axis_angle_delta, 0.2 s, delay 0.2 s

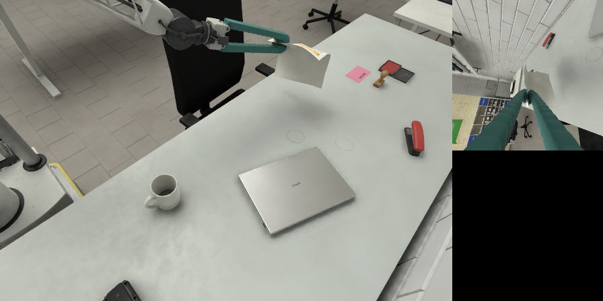R 454 1095 1018, 29 90 -32, -1 -33 -94, 1. Camera 943 306 1535, -41 45 -79, 70 71 4

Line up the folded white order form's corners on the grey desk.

position: 0.2 4.2 -5.0; rotation: 1.00 -0.02 0.00 9.2; gripper: 0.0
